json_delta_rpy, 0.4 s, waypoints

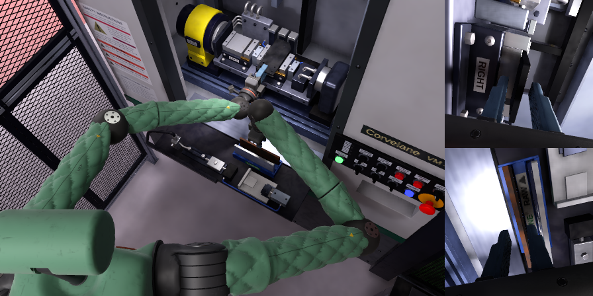R 624 -429 142, -1 0 -100, -83 56 0, 22. L 930 -465 186, 84 -54 0, 0 0 100, 28. Base. Camera -94 -385 1468, 47 7 -88, -3 -100 -9

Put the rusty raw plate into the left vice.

{"right": {"position": {"x": 5.3, "y": 9.9, "z": -60.0}, "rotation": {"roll": -0.6, "pitch": 0.1, "yaw": 0.2}}, "left": {"position": {"x": -28.5, "y": 54.8, "z": 4.0}, "rotation": {"roll": 0.1, "pitch": 0.2, "yaw": -8.3}}, "base": {"forward": 0.0, "left": -0.2, "turn_left": -0.1}}
